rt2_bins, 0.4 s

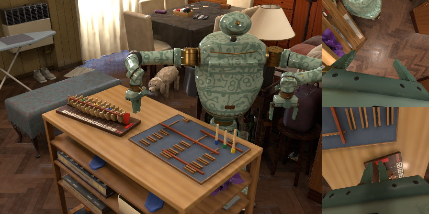R 344 -532 128, 0 -1 -100, 77 -63 0, 18. L 371 234 95, 0 0 -100, 0 100 0, 110. Base. Camera 1999 -391 1016, -88 -1 -47, 0 100 -1

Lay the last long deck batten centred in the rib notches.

0 159 196 116 128 129 121 214 128 128 128 128 128 128 0 128 128 128
